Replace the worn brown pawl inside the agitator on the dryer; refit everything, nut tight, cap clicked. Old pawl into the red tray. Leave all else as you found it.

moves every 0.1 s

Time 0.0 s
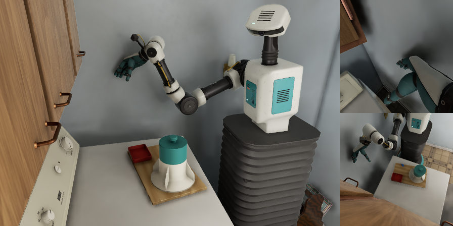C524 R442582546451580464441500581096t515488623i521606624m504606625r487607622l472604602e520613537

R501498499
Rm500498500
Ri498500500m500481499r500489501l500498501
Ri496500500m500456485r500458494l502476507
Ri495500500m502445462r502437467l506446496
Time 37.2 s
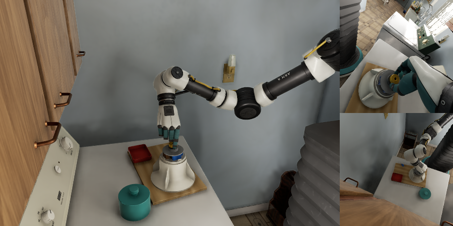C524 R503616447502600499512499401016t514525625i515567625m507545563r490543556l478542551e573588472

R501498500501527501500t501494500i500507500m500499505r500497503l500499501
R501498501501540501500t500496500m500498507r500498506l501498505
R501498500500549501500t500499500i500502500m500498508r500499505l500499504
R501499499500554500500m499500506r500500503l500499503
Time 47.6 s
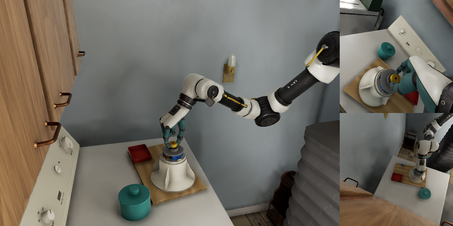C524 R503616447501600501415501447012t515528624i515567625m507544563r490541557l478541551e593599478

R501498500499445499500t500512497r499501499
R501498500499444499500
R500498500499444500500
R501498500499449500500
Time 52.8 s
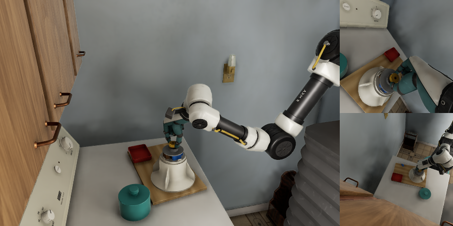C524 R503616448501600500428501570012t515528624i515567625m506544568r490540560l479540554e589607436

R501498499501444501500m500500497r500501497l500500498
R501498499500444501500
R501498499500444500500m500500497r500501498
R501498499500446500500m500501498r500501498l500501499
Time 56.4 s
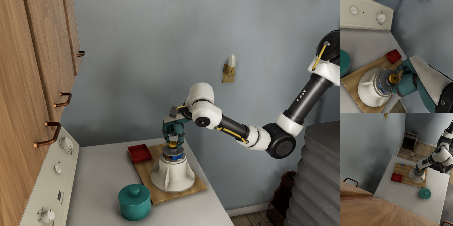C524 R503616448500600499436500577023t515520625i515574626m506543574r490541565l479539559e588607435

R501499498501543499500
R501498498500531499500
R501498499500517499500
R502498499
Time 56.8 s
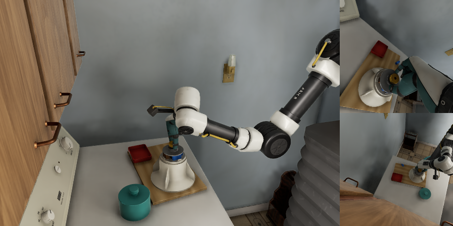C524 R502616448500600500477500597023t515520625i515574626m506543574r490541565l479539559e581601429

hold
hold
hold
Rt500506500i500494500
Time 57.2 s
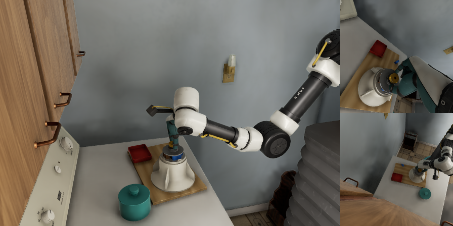C524 R503616447500600500478500597023t515520625i515573626m506543574r490541565l479539559e581601428

hold
Rt500506500i500494500
Rt500505500i500494500
Rt500505500i500499500
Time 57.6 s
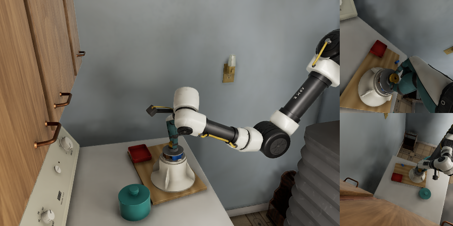C524 R503616447500600500477501597014t515527625i515568626m506543574r490541565l479539559e581601428

Rt500502499i500496499
Rt500507498i501491498m500500499r500500499l500500499
Rt501511496i502487496m500500497r500500497l500500497
R501498500500493501500t501513497i502486496l501500497
R501498499500481501500i502486496m500500497r500500497
R501498499500467500500t501513497m500500497r500500497l501501498
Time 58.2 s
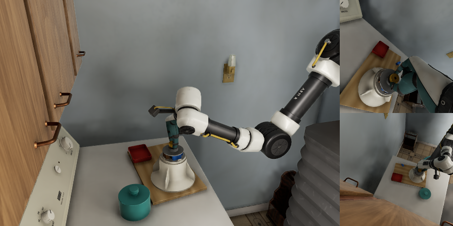C524 R503616448500600499467501594012t515528624i515566625m507543571r490541562l479539556e583603429

R501498499500455500500m500500497l501501498
R501498499500448500500m500500497r500500497l500500498
R501498499500445501500m500500497l500500498
R501498499500444501500m500500497r500501497l500500498
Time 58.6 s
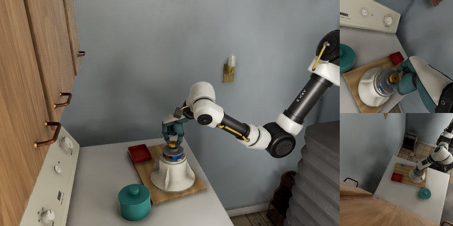C524 R503616448501600500421501561012t515528624i515566625m507543567r490541559l479540554e591608441

R501498499500445501500
R501498499500445500500m500501498r500501498l500501498
R501498499500445500500
R501498499500446500500
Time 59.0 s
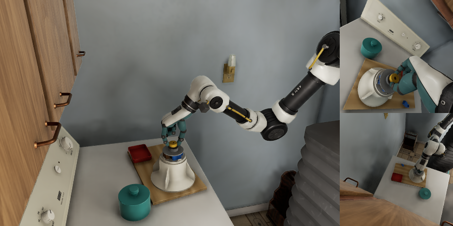C524 R503616448500600501401500490012t515528624i515566625m507544564r490542557l478541552e595605468

R501498499499447500500m500501499r500501499l500501499
R501498499499445499500
R501498499499445499500
R501498499499445500500
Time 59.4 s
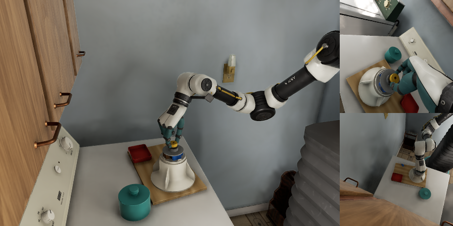C524 R503616448500600501441501420013t515528624i515566625m507545563r490542556l478542550e588594482

R500498499499445500500
R501498499499450500500
R501498499500461500500
R501498499500474500500
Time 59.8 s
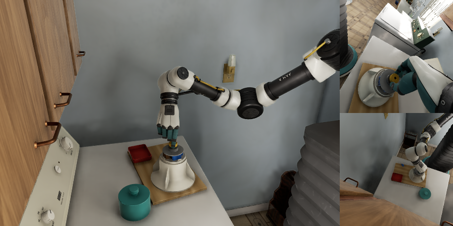C524 R503616448500600500498500400013t515528624i515566625m507545563r490542556l478542550e575588474

R501498499500488500500
R502497499
R502498499
hold
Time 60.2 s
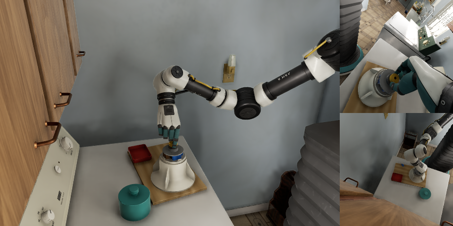C524 R503616448500600500514500401013t515528624i515566625m507545563r490542556l478542550e572587471

Rt501511497i501489497
Rt500504499i500496499
R501498499500501500500t500499500i500501500
R501498499500503500500t500497500i500503500
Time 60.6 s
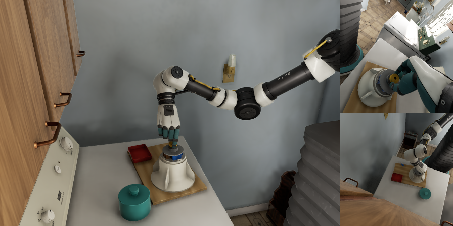C524 R503616447500600500514500401015t515526624i515567625m507545563r490542556l478542550e572587471

R502498499500505500500t500496500i500505500
R502498500501514500500t500493500i500506500m500499504r500498503l500499501
R502498500501525500500t500495500i500504500m500498507r500498506l501498505
R501498500500539500500t500498500m500498508r500499505l500498504
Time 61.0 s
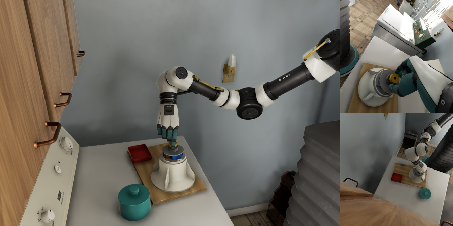C524 R503616447500600501501501400022t515521625i515572625m507544565r490541557l478541551e576589475

R501499499500548501500m500500506r500500503l501499506
R502498499500553501500m500500504r500500502
R502498498500555501500r500500502l501499504
R501498498499555501500r500500502l500500502
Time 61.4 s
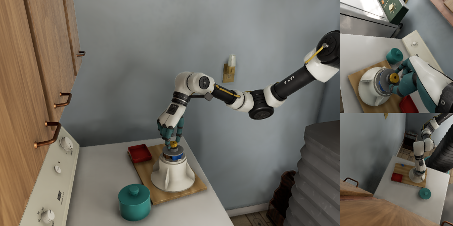C524 R503616448500600501432501426023t515520624i515573625m507543573r490541563l479539558e590594482

R500499498499554500500r500500502
R500499498500554500500r500500502l500500501
R500499499500555500500m499501501r500500502
R500498499501556500500
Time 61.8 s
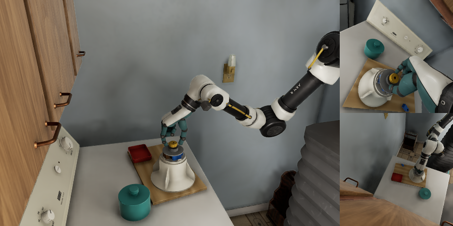C524 R503616448500600499402500482023t515520624i515573625m507543574r490541565l479539560e595606465

R501499499501555499500
R501499498500555498500
R501500498500555498500
R501499498501555499500
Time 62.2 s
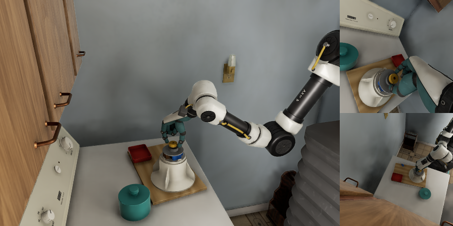C524 R503615448500600498421501562023t515520624i515574625m506544574r490541566l479539560e591608439

R501499498501554499500
R501498498501545499500
R501498498501533499500
R501499498500518499500
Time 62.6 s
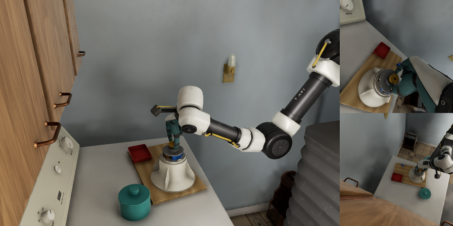C524 R502615448499600500467500594023t515520624i515574625m506544574r490541566l479539560e582602429

hold
R502498499
hold
hold
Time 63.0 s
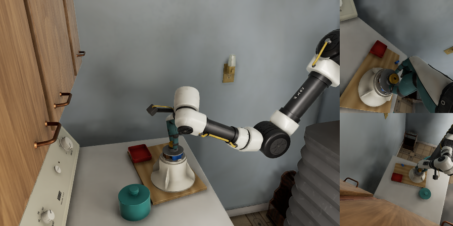C524 R503615448500600499477501597023t515520624i515574625m506544574r490541566l479539560e581601429

Rt500505500i500495500
hold
Rt500505500i500495500
Rt500505500i500495500
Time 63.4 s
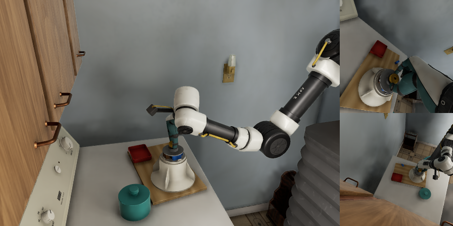C524 R503615447500600499477501597017t515525624i515569625m506544574r490541566l479539560e581601429

Rt500504500i500495500
Rt500502500i500495500
Rt500504499i500496499
Rt501509497i501491497m500500497r500500498l500500498
Rt501514496i502487496r500500497l501500497
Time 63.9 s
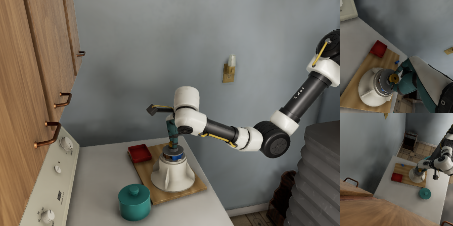C524 R503615447500600499477501597013t515527624i515566625m506544573r490541565l479539559e581601429

Rm500500497
R501499499500495500500m500500497r500500497l501501497
R501499499500483500500m500500497r500500497
R502498499500468500500m500500497l500500498
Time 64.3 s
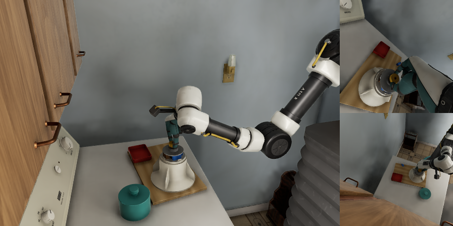C524 R502616447500600499468501595012t515528624i516566625m506544569r491541561l479540556e582602429

R502498499500455500500m500500497r499500497l500500498
R502498499500448500500
R501498499500446501500m500500497r500501497l500501498
R501498499500445501500
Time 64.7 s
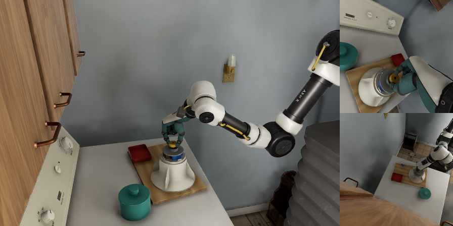C524 R503616447501600500412501548012t515528624i516566625m506544566r490541558l479540553e591608440

R501498499500444500500m500500497r500501498l500501498
R501498499500444500500
R501498499499445500500
R502499499499446500500t502513497m500501499r500501499l500501499
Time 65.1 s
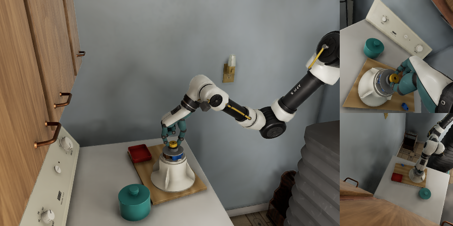C524 R503616447501600501401501483012t515528624i515566625m506544563r490541557l478541552e594605466

R502499499499446499500
R501499499499446499500
R501498499499445499500
R501498499499444500500
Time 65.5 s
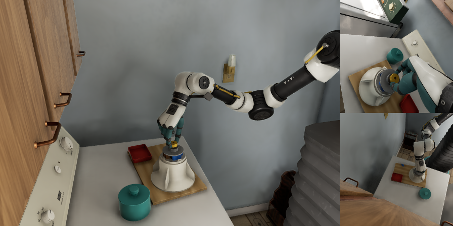C524 R503616448501600501439502421013t515528624i515567625m506545563r490542556l478542551e588594482

R501498499499445500500
R501498499499449500500
R501498499499459500500
R501498499500473500500
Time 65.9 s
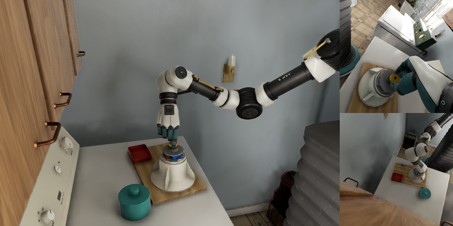C524 R503616448500600500507500400013t515528624i515566625m506545563r490542556l478542551e575588474

R502497499500487500500
R502496499
R502496499
hold
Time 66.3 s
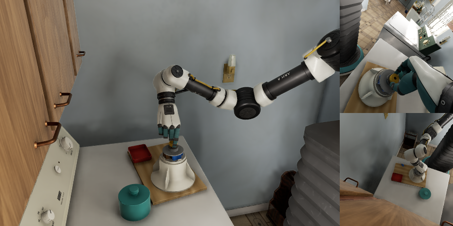C524 R503615448500600500514500401013t515528624i515566625m506545563r490542556l478542551e572587471

R501497499
R501497499
hold
hold
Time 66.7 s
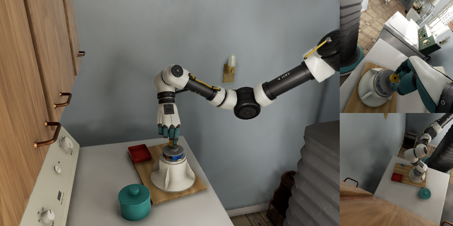C524 R503615447500600500514500401013t515528624i515566625m506545563r490542556l478542551e572587471

R501489499
R500482500500502500500
R495482506500505500500
R489490513500509500500
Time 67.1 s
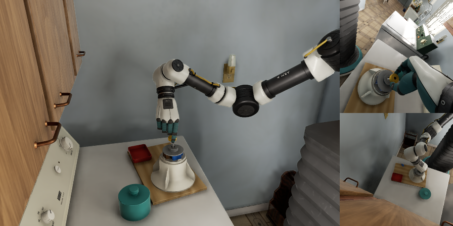C524 R501610449500600500509500400013t515528624i515566625m506545563r490542556l478542551e571585472

R481502521500517500500
R476511526500524500500
R475520527501529500500
R477525525501533501500
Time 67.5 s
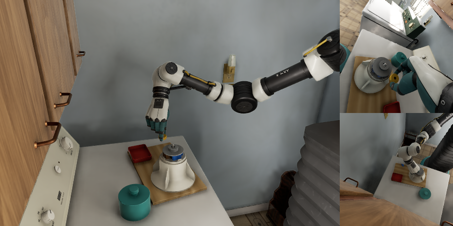C524 R493614458501600500482500402013t515528624i515566625m506545563r490542556l478542551e570583476

R481530520500534501500
R484533518500534501500
R487537514501535501500
R489540511501535501500
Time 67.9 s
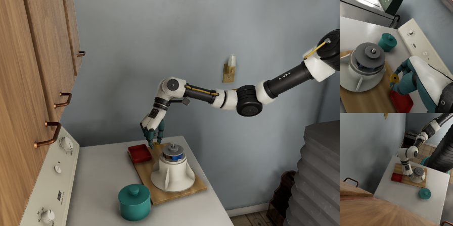C524 R485629466501600500435501424013t515528624i515566625m506545563r490542556l478542551e576587477

R493543508501532501500
R495544505500529501500
R498538502501521501500
R500528500501513501500
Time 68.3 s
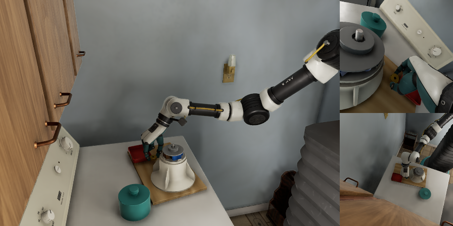C524 R483645468501600500413501450013t515528624i515566625m506545563r490542556l478542551e581594473

R502515499501506501500
R502506500
hold
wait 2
R501498498
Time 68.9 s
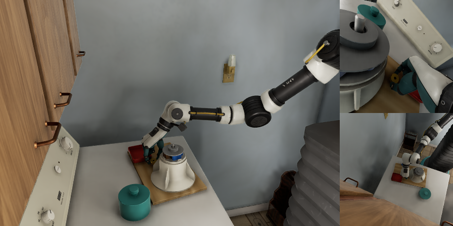C524 R483649468500600500412500453013t515528624i515566625m506545563r490542556l478542551e582596471

R501500498
R501502498
R501503499500501501500
R501502499
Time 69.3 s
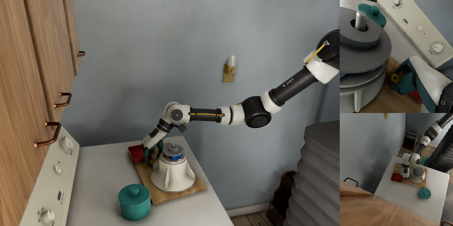C524 R483650468500600500411500454013t515528624i515566625m506545563r490542556l478542551e582596471

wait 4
R501499499
R501500499
R501501499
R501498499
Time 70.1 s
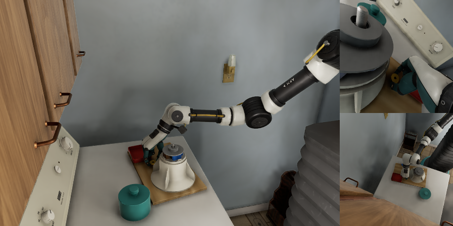C524 R482650468499600500411500454013t515528624i515566625m506545563r490542556l478542551e582596470

hold
R501498500
hold
hold
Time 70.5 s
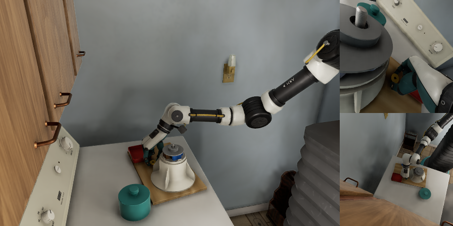C524 R482650468500600500411500454013t515528624i515566625m506545563r490542556l478542551e582596471

hold
Rt502508498i501492498
Rt500502500i500498500
Rt500498500i500502500
Rt499496500i500503500
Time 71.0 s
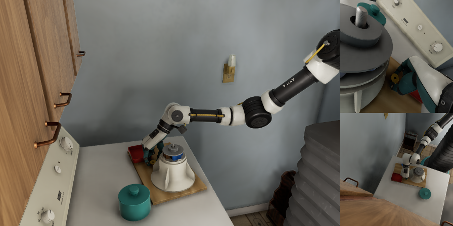C524 R482650468500600500411500454015t516527625i515568626m506545563r490542556l478542551e582596471

Rt500493500i500506500m500500501r500500501l500500501
Rt500492500i500508500m500499505r500500503l500498504
Ri500505500m500499506r500499503l500499503
Rm500500506r500498506l501498505
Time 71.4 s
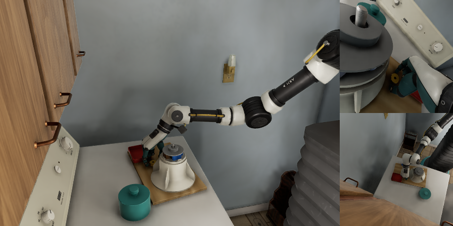C524 R482650468500600500411500454026t515519624i515575625m506544567r490542558l478541554e582596471

Rm500500506r500499504l500500503
Rm500499505l500500503
Rr500500502l500500502
R501496499m500500502
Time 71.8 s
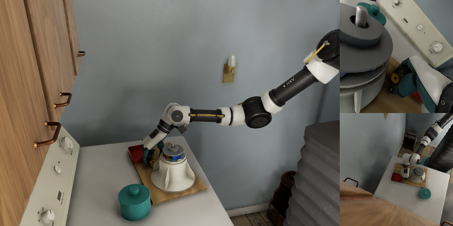C524 R482650468500600500411500454027t515518624i515575625m506543573r490541563l478540557e582596471

Rr500500502
R502496500r500500502l501500501
hold
hold
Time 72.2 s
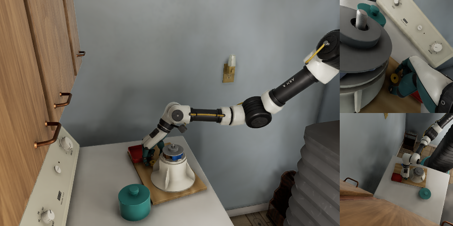C524 R483650468500600500411500454027t515518624i515575625m506544574r490540565l479540559e582596471

R501498499l500499501
hold
R501490499499501500500
R501479499497504499500
R502467499494510498500
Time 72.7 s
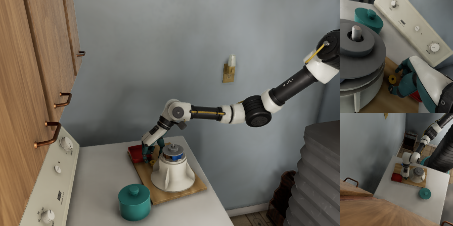C524 R483645468500600498410499457027t515518624i515575625m506544574r490540566l479539560e583596472

R504459499491518496500
R507457499488524496500
R509460497487526497500
R512464495485527498500
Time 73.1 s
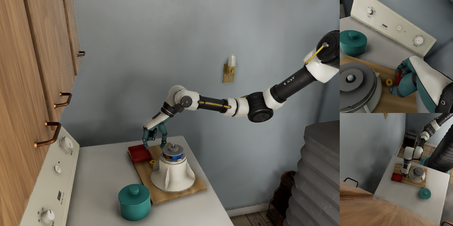C524 R485629467502598481401499488027t515518624i515575625m506544574r490540566l479539560e587595479

R514467494485527499500
R518469492485528500500
R521472490485528501500
R525475487485528503500
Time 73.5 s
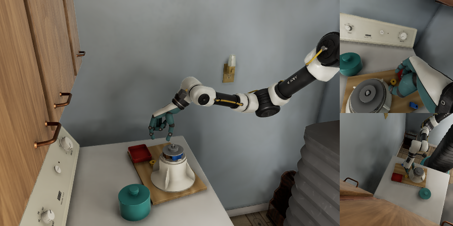C524 R491619464492593465402500521027t515518624i515575625m506544574r490540566l479539560e597594488

R528478485485527505500
R531483482487526506500
R531488480489523505500
R527495480491518504500
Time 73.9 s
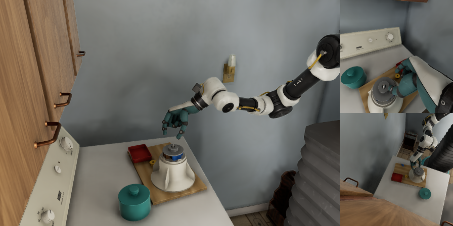C524 R502612457471585456416500554027t515518624i515575625m506544574r490540566l479539560e610596491

R520500483494512503500
R511502489497507502500
hold
hold
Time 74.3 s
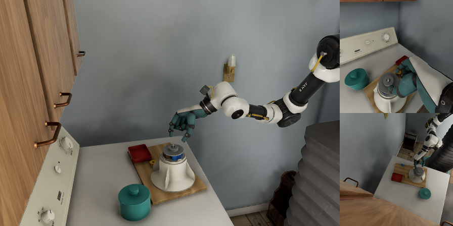C524 R507612453463581455423500564027t515518624i515575625m506544574r490540566l479539560e615602484

hold
hold
hold
R500499498
R499500497
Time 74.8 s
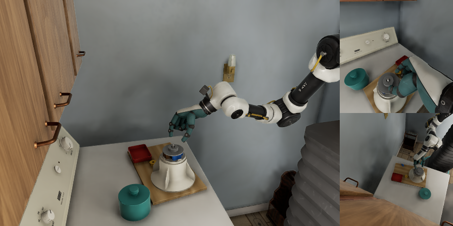C524 R507612453463581455423500564027t515518624i515575625m506544574r490540566l479539560e615602484

R499500497
hold
hold
R496505494
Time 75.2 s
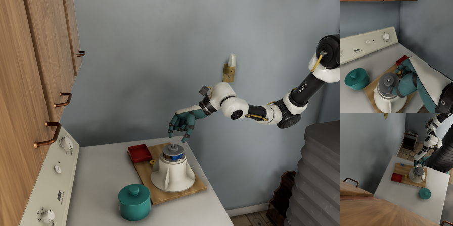C524 R507612453463581455423500564027t515518624i515575625m506544574r490540566l479539560e615603483

R493512490
R492516487
R493514489
R495510493
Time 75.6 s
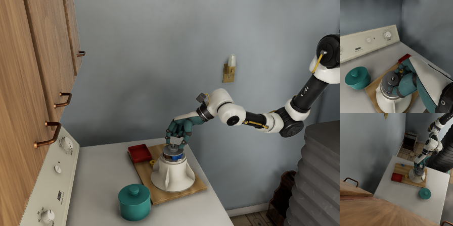C524 R504618449463581455423500564027t515518624i515575625m506544574r490540566l479539560e614608473

R498506497
R500502499
hold
hold
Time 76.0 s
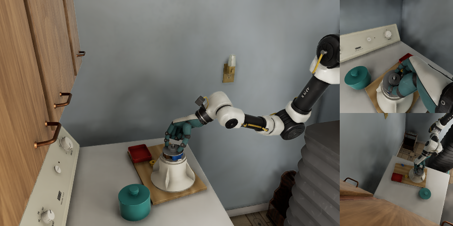C524 R503620448463581455423500564027t516518624i515575625m506544574r490540566l479539560e614609471

Rt499501500
Ri499500500
Rt499505500i500495500
hold
R500500499t499505500i500495500
Rt499505500i500495500
